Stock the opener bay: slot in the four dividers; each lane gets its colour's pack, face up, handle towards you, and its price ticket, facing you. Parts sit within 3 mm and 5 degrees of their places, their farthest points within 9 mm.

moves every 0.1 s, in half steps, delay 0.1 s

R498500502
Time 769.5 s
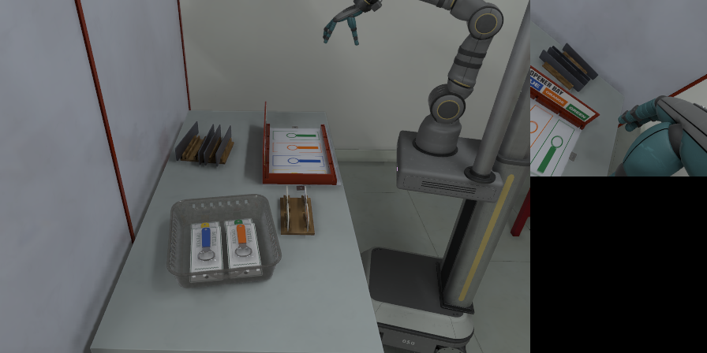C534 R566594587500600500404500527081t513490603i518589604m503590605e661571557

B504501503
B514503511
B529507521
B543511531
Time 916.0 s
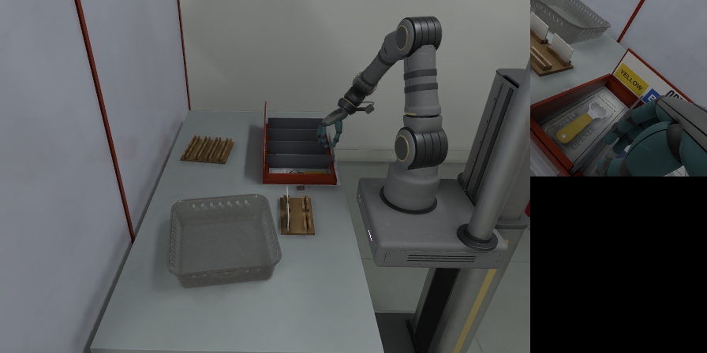C534 R555662538500597477402495480014t513526605i520553606m506553606e594568499

R458478442497416494500
R458480442497416492500
R458482442497416494500
R457484442499416494500
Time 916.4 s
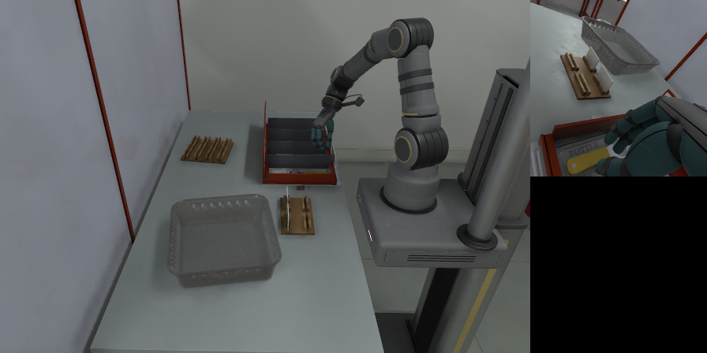C534 R549659529513597479421498439014t513526605i520553606m506553606e589569500

R458484442499416494500
R458484440499416494500
R460486439499416494500
R458486440499418494500
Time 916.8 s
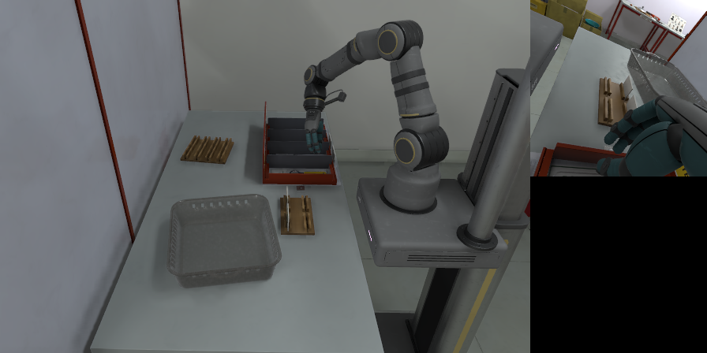C534 R543656520524596488456500410014t513526605i520553606m506553606e583570501

R460486439500418496500
R460486439498418496500e461514496
R460486439497418494500
R460486439497418494500
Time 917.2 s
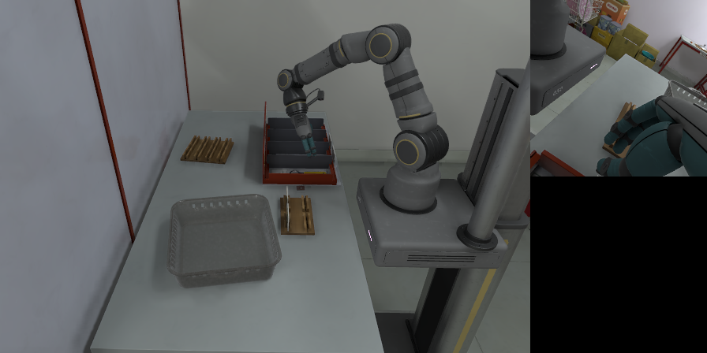C534 R537654511530595500500500400014t513526605i520553606m506553606e577572499

R460486439499418494500
R462486439499418494500
R462486439499418494500
R464488439499420492500
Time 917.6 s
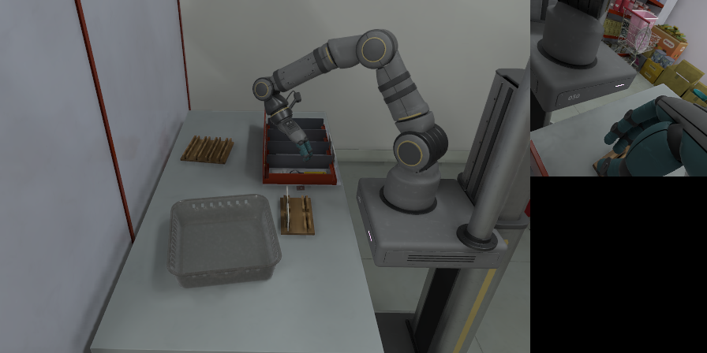C534 R532652503530595511538499408014t513526605i520553606m506553606e570575498

R462486439499420492500
R462488439499420494500
R464488439501420494500
R464496439502418496500
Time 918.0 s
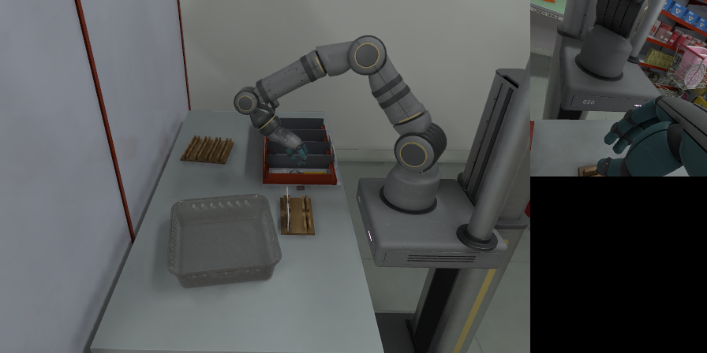C534 R525650493526593525577496437014t513526605i520553606m506553606e563577493

R466510441504420496500
R469542447504426496500
R474572454504438498500
R481584470502456500500
